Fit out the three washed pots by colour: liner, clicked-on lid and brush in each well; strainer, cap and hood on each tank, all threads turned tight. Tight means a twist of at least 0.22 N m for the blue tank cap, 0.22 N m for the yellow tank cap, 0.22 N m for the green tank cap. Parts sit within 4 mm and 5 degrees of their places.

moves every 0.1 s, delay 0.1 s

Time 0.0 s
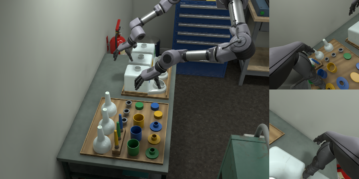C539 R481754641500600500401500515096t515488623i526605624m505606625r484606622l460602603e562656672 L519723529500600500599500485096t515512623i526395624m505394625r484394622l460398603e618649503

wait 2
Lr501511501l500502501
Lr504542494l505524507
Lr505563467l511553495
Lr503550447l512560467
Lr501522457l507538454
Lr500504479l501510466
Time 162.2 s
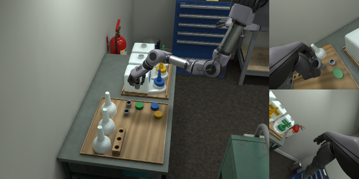C539 R658724686477577560419451532096t515488623i526605624m505606625r484606622l460602603e765669634 L504747565500600500600500502036t515480624i523428626m505429625r488458556l472460551e602695529

R500500500 Lt500488498r500499500l500499500
B503501494
B510503482
B519506467
B528508453
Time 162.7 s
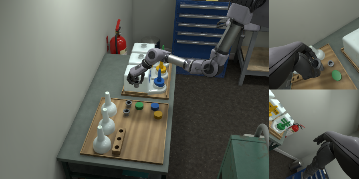C539 R659725687479577560420451535096t515488623i526605624m505606625r484606622l460602603e764669633 L502747571500600500600500499036t514480624i523428626m505429625r488457556l472460551e600695530

B535509441
B540510431
B543511425
B545512422
B545512423
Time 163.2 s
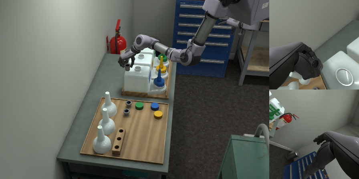C539 R666725696493577564430451552096t515488623i526605624m505606625r484606622l460602603e757668620 L487747619500600500597500476036t514480624i523428626m505429625r488457556l472460551e575695555

B541511428
B536510436
B531508446
Lt502488498 B523506460
B515504474
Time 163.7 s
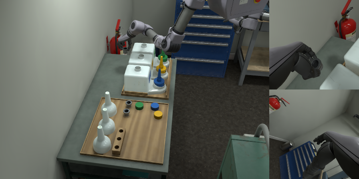C539 R675724703508577564444451566096t515488623i526605624m505606625r484606622l460602603e746668608 L483747669500600500589500455036t514480624i523428626m505429625r488457556l472460551e553695588

hold
hold
hold
hold
hold
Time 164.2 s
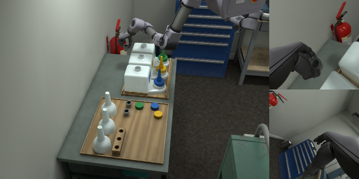C539 R677724703510577563446451568096t515488623i526605624m505606625r484606622l460602603e744669606 L484747675500600500588500452036t515480624i523428626m505429625r488457556l472460551e550695595

hold
L507498503500501500500
L516497508500503500500
L527495513500506500500
L535493517500509500500
L541491520500511500500
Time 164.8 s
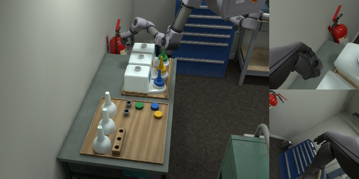C539 R677724704510577563446451568096t515488623i526605624m505606625r484606622l460602603e744669606 L490746678500600500586500449036t515480624i523428626m505429625r488457556l472460551e554696596

L543492521500512500500
L541492520500511499500
L538492518500510499500
L529493515500507500500
L520496510500504500500
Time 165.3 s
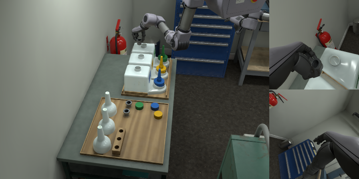C539 R677724704510577563446451568096t515488623i526605624m505606625r484606622l460602603e744669605 L510742688500600500575500433036t515480624i523428626m505429625r488457556l472460551e569699602

L510498505
hold
hold
hold
hold
hold
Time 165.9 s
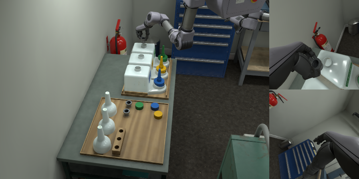C539 R677724704510577563446451568096t515488623i526605624m505606625r484606622l460602603e744669606 L516740691500600500572500431036t515480624i523428626m505429625r488457556l472460551e574699604

L500500499
hold
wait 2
L501502510501500499500
L503506519501500498500
L504511522502500498500
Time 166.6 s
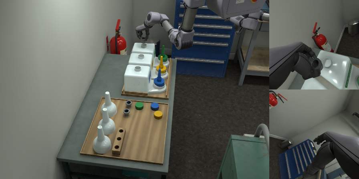C539 R677724703510577563446451568096t515488623i526605624m505606625r484606622l460602603e744669606 L516741693501600501572500431036t515480624i523428626m505429625r488457556l472460551e574699605

L504517518502500498500
L502517510
L500514504
L500511500
L500512499
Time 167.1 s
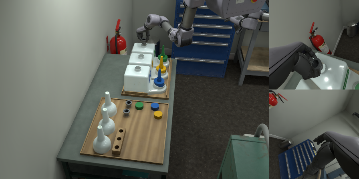C539 R677724704510577563446451568096t515488623i526605624m505606625r484606622l460602603e744669606 L517748699503600502572499431036t515480624i523428626m505429625r488457556l472460551e574698611

L500515500
L500518500
L500516500
L500513500
hold
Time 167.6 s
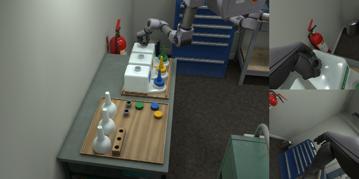C539 R677724704510577563446451568096t515488623i526605624m505606625r484606622l460602603e744669606 L517756699503600502572499431036t515480624i523428626m505429625r488457556l472460551e573698611

L500502500
Lt503488498
hold
Lt502491499i500505499m500503500
Lt499497500i500502500m500501500
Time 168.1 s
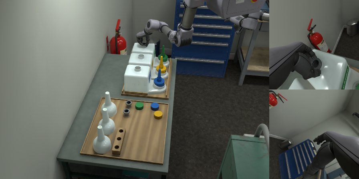C539 R677724704510577563446451568096t515488623i526605624m505606625r484606622l460602603e744669606 L517757699503600503572500431036t516480624i523428626m505429625r488457556l472460551e573698611

Lt499500500i500499500m500499500
Lt499501500
Li500499500m500499500
Lt500501500i500499500m500499500
Lt500503500i500497500m500497500
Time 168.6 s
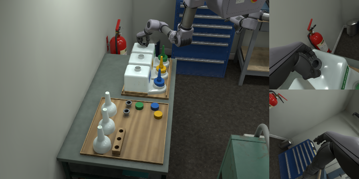C539 R677724704510577563446451568096t515488623i526605624m505606625r484606622l460602603e744669606 L517757699503600503572500431040t515482625i523426626m505428625r488457556l472460551e573698611

Lt500506500i501493500m500493500r500501503l500501502
Lm500493500r500501505l500501504
Lt500503500r500501505l500501504
Li500499500r500501505l500501504
Lr500501505l500501504
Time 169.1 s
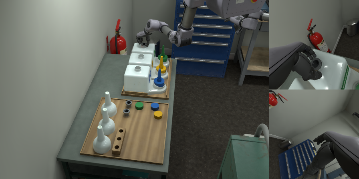C539 R677724704510577563446451568096t515488623i526605624m505606625r484606622l460602603e744669606 L517757699503600503572500431052t515487625i524419626m505420625r488458561l473461555e573698611

Lr500502504l500501503
Ll500501502
hold
hold
L500491500t500502500i500498500m500497500l500500501
L499481498
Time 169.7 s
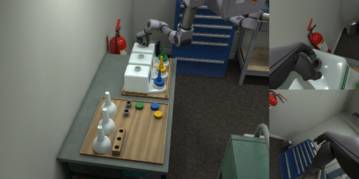C539 R677724704510577563446451568096t515488623i526605624m505606625r484606622l460602603e744669606 L517757699503600502572499431053t515487625i524419626m505420625r489460566l473462559e573698611

L498475491500499500500m500498500
L496476480500498500500
L494479466500495500500
L492482454499492500500
L491486448499489500500
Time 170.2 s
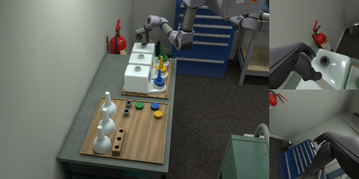C539 R677724704509577563446451568096t515488623i526605624m505606625r484606622l460602603e744669606 L515746689503600503575500434057t515489625i524418626m505417625r489460566l473462560e573699603

L490488446499487500500
L490493445499486499500
L490495444499486500500
L490499444499486500500
L490502444499486500500
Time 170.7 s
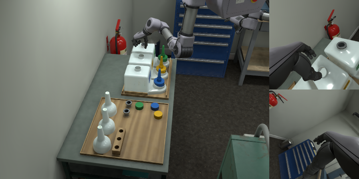C539 R677724704509577563446451568096t515488623i526605624m505606625r484606622l460602603e744668606 L511741661502600503588499453057t515489625i524418626m505417625r489460566l473462560e570698579

L489505445499486500500
L489508446499486500500
L489511447499486500500
L489513446499486500500
L489515447499486500500
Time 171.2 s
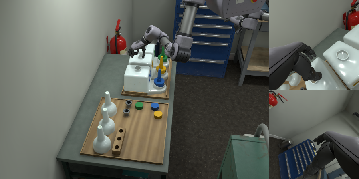C539 R677724704509577563446451568096t515488623i526605624m505606625r484606622l460602603e744668606 L505745634502600502597499477057t515489625i524418626m505417625r489460566l473462560e561688553

L489518447499486500500
L489519449499486500500
L489521449499486501500
L489523450499486501500
L489524451500486500500
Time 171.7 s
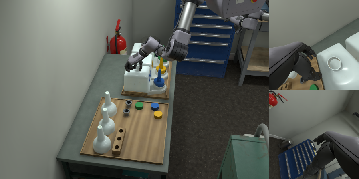C539 R677724704509577563446451568096t515488623i526605624m505606625r484606622l460602603e744668606 L500754607501600501600499501057t515489625i524418626m505417625r489460566l473462560e554675538

L488526451500486500500
L488526453499486501500
L489528453499486501500
L489529454499486500500
L488530453499486500500
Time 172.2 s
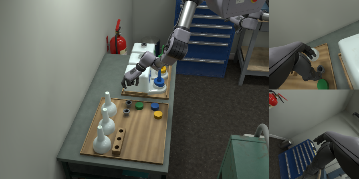C539 R677724704510577563446451568096t515488623i526605624m505606625r484606622l460602603e744669606 L494768582500600501597500526057t515489625i524418626m505417625r489460566l473462560e553670533

L488530455500487500500
L489530456500490501500
L490528460499493501500
L492523469499495500500
L494516478
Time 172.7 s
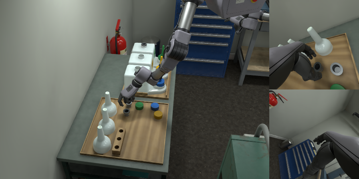C539 R677724704510577563446451568096t515488623i526605624m505606625r484606622l460602603e744669606 L488783560500600500590500543057t515489625i524418626m505417625r489460566l473462560e554674537

L497507489
L499503496
hold
hold
L500510500t500499500i500501500m500502500
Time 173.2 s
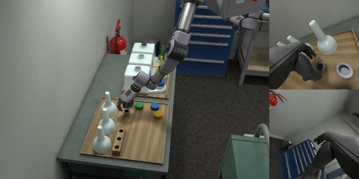C539 R677724704510577563446451568096t515488623i526605624m505606625r484606622l460602603e744669606 L487786556500600500590500544057t515489625i524418626m505417625r489460566l473462560e554676539

L500520500t500498500m500501500
L500524501t500493499i500503499m500503499r500499499l500500498
L500520501t500500499i500500499m500501500r500500501l500501500
L500512500t500496500i500503500m500503500r500499500l500500499
Lt500502500i500500501m500500501r500500501l500500501
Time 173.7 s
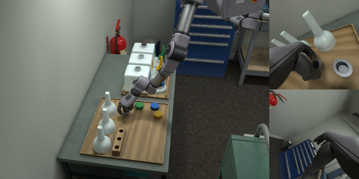C539 R677724704510577563446451568096t515488623i526605624m505606625r484606622l460602603e744669606 L487795556500600500590500544051t515486624i524419625m505419625r489460566l473463559e555683547

hold
Lt500502500i500499500m500499500
Lt500498500i500502499m500502499
Lt500495500i499505499m500506499
Lm500505500
Lt500496500i500505500m500504500
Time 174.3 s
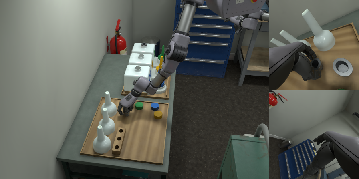C539 R677724704510577563446451568096t515488623i526605624m505606625r484606622l460602603e744669606 L487796556500600500590500544045t515483624i523423625m505423625r489460566l473462560e556684548

Lt500496500i500504500m500504500
Li500504500m500505500
Lt500501500i500499500
Lt500498500i500499500m500499500
Lt501493499i500502500m500501499r500500499l500500499
Lt501490499i500504500m500502499r500500497l500500497
L500498500t500496499i500502500m500502499
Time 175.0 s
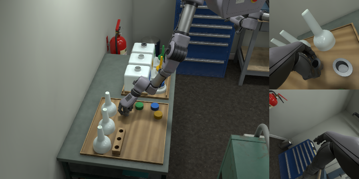C539 R677724704510577563446451568096t515488623i526605624m505606625r484606622l460602603e744669606 L487796556500600500590500544039t515480624i523426625m505427625r489460566l473462560e556684548

L500490501t500496499i500503499m500503499r500500497l500500497
L500480503t500495499m500504499r500500497l500500498
L502469511500500501500t500493499l500500498
L504461522t501492499i500503500r500500497l500500498
L507459531t501491499i500504500m500504499l500499498
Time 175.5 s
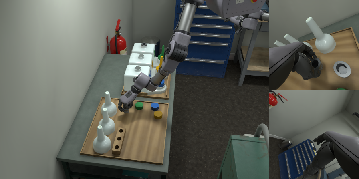C539 R677724703510577563446451568096t515488623i526605624m505606625r484606622l460602603e744669606 L487788558500600500590500544038t515480624i523427625m505428625r489460561l473462555e555678541

L508459535t501490499i500505500m500505499r500499497l500499498
L509461538500500499500t501490498l500499498
L508462540t501489498i500506499m500507499r500499498l500499498
L508464541r500499498
L509465542
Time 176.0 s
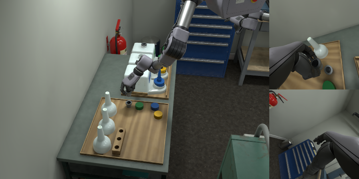C539 R677724704510577563446451568096t515488623i526605624m505606625r484606622l460602603e744669606 L491767575500600500590500544037t515479624i523427625m505428625r488459557l473461552e550669533

L510467543
L510470545
L511473547
L511475548
L512479549
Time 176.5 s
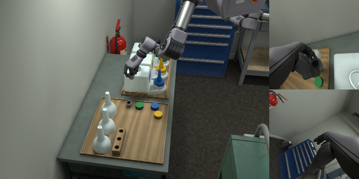C539 R677724704510577563446451568096t515488623i526605624m505606625r484606622l460602603e744669605 L496751598500600500590500544036t515479624i523427625m505428626r488458556l472461551e550673538

L512484551
L513489552
L513492554
L513494554
L513495554
